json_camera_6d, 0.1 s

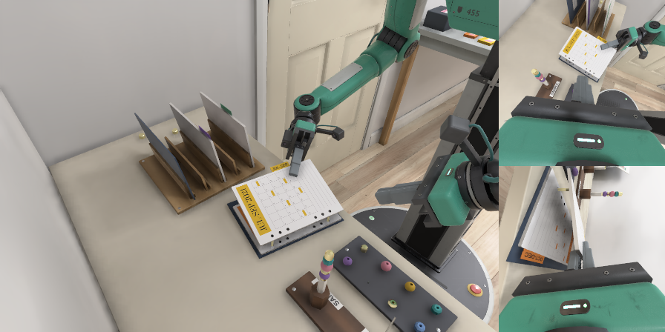R 104 16 786, -25 79 -55, 11 -55 -83, 5. L 217 48 529, -56 18 81, 63 -53 56, 0. Base. Camera 617, -2 -74 -67
{"right": {"position": [0.104, 0.016, 0.786], "rotation": [0.962, 0.268, -0.054, 0.105, -0.546, -0.831], "gripper": 0.005}, "left": {"position": [0.217, 0.048, 0.529], "rotation": [-0.531, -0.828, -0.183, 0.633, -0.531, 0.563], "gripper": 0.000}, "base": [0.000, 0.000, 0.000]}

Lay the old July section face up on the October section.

{"right": {"position": [0.104, 0.019, 0.789], "rotation": [0.962, 0.268, -0.054, 0.106, -0.548, -0.830], "gripper": 0.000}, "left": {"position": [0.217, 0.047, 0.530], "rotation": [-0.531, -0.828, -0.182, 0.634, -0.530, 0.563], "gripper": 0.000}, "base": [0.000, 0.000, 0.000]}
